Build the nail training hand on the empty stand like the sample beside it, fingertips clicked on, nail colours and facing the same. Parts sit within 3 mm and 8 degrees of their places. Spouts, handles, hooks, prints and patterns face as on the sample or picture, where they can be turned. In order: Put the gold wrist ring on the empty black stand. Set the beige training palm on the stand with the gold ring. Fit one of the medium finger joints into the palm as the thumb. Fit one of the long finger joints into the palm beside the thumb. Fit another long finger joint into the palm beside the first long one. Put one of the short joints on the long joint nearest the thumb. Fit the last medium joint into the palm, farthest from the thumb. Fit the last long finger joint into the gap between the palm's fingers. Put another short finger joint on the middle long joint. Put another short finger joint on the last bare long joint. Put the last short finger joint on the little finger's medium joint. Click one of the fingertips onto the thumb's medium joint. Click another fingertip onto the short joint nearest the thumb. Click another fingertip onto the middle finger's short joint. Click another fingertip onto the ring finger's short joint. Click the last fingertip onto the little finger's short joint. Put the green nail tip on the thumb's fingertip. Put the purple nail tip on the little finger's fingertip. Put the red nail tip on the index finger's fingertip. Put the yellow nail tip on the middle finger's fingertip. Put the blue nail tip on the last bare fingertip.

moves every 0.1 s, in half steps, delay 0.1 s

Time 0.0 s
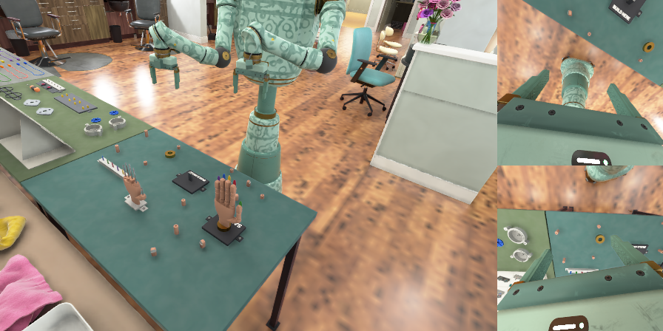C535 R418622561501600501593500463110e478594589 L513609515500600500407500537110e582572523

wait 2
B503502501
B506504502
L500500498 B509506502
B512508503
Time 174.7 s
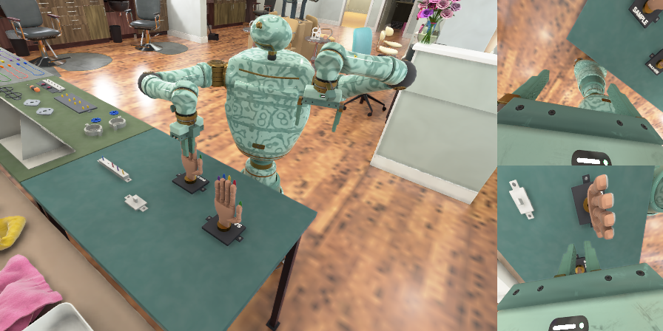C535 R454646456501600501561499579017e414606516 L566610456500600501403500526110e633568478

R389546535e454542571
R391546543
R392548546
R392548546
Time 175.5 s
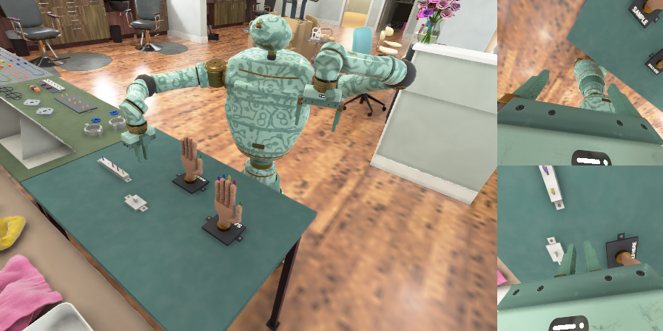C535 R407666473501600501561499579017e400617545 L566610456500600501403500526110e633568478

R395546544
R397544543
R415536537
R440524525
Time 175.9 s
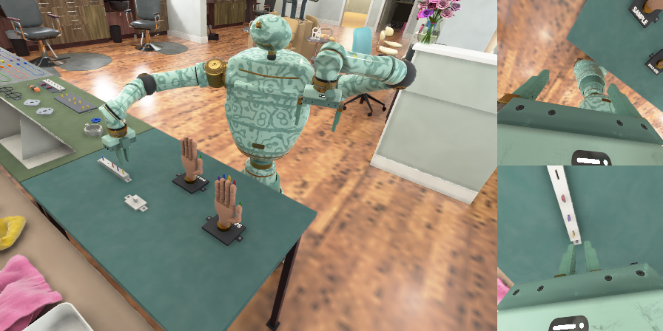C535 R385675482501600501561499579017e399618553 L566610456500600501403500526110e633568478

R468514513
R488504505
hold
R500498500
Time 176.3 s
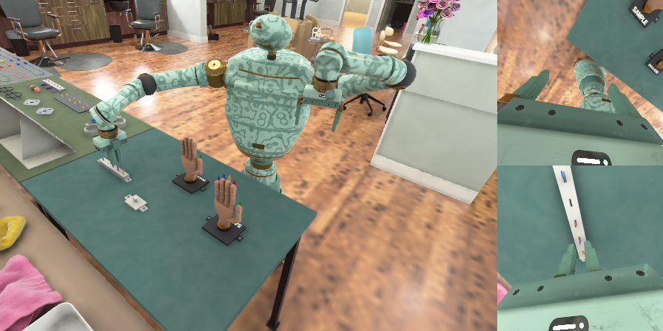C535 R379678484500600501561499579017e399619554 L566610456500600501403500526110e633568478

hold
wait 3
R502500499
hold
hold
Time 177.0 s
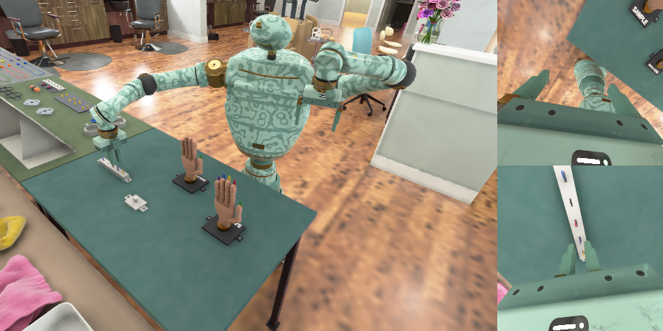C535 R379678484500600501561500579017e399619553 L566610456500600501403500526110e633568478

hold
R500512502
R500524502
R500532502
R500530500498502500500
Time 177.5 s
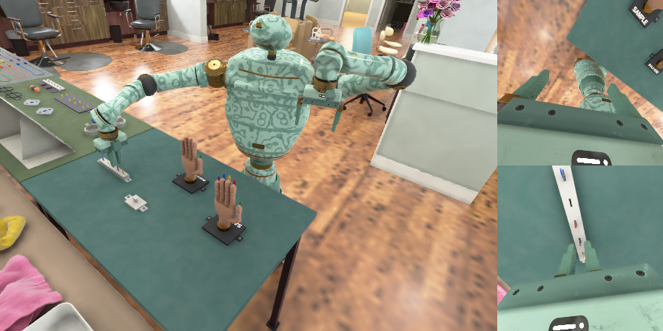C535 R379682484500600501561499579017e399620553 L566610456500600501403500526110e633568478

R502518500
R502504500500500500500
hold
hold
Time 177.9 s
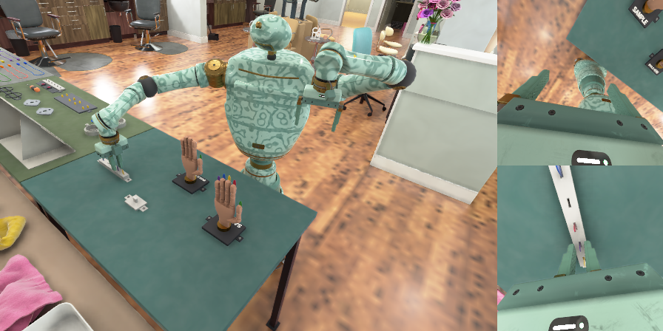C535 R380685484500600500561500579017e399621553 L566610456500600501403500526110e633568478

hold
R500500502500500500483
hold
hold
hold
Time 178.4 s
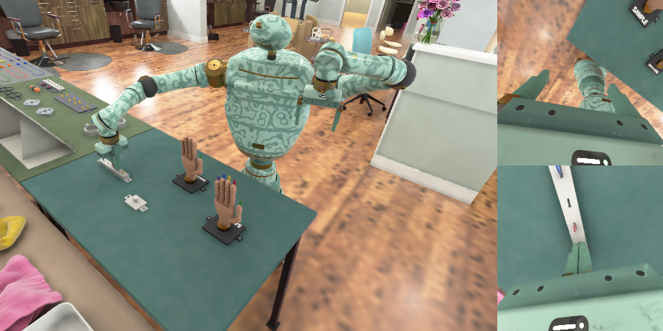C535 R379685484500600500561500579000e399621553 L566610456500600501403500526110e633568478

hold
hold
R502480500
R508458500
R539438499
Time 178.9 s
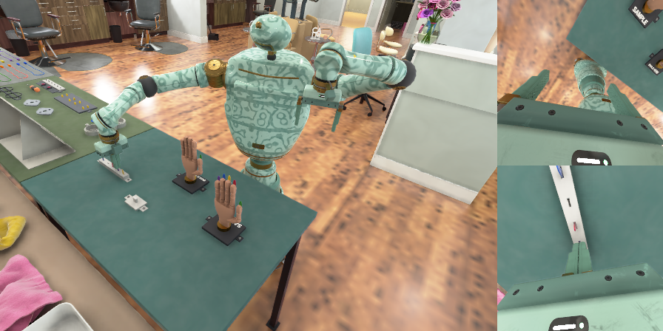C535 R380681484500600500561500579000e399620554 L566610456500600501403500526110e633568478

R575428498
R596424497
R604424496
R606426497
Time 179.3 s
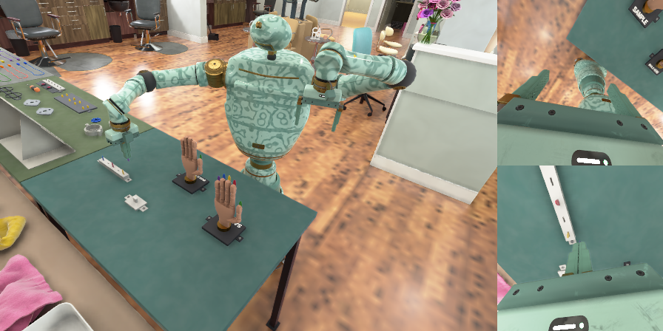C535 R398666483500600500561500579000e398615556 L566610456500600501403500526110e633568478

R606424497502500500500
R608424497
R608424495
R608426495
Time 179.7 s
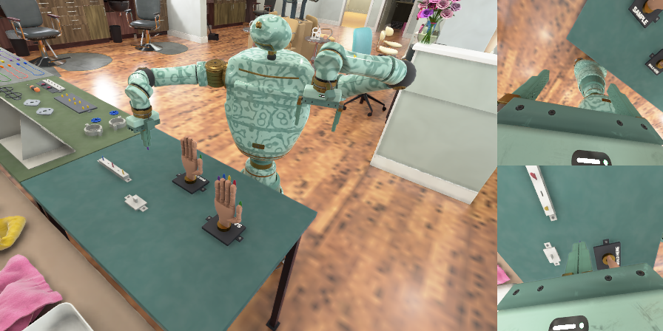C535 R420650482499600500561501579000e398610549 L566610456500600501403500526110e633568478

R608428495
R610438496
R610450496
R589470499
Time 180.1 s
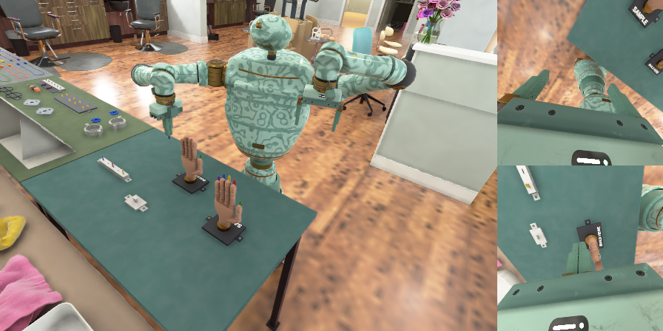C535 R443637481499600500561500579000e402602537 L566610456500600501403500526110e633568478

R560486498
R531496499
hold
hold
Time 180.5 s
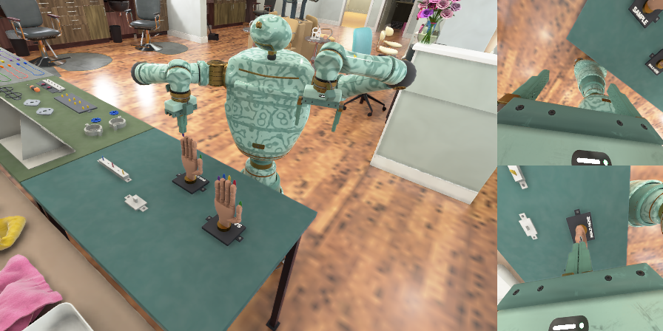C535 R451635481499600501561500579000e404600532 L566610456500600501403500526110e633568478

hold
R500502502
R501506502500502500500
R503508505
R501510502
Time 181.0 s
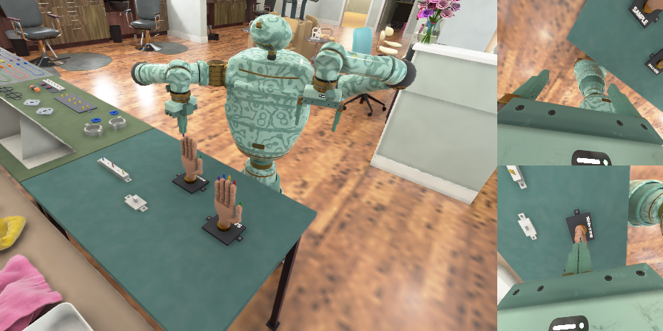C535 R451636481500600501562500579000e404600532 L566610456500600501403500526110e633568478

R500510502
R498508500
R499506498
R499506498
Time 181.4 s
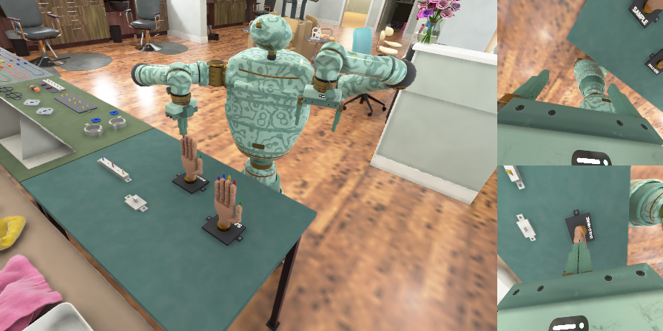C535 R451638481500600501562500579000e404602532 L566610456500600501403500526110e633568478

R500508498
R500510500
R500512502
R500500500
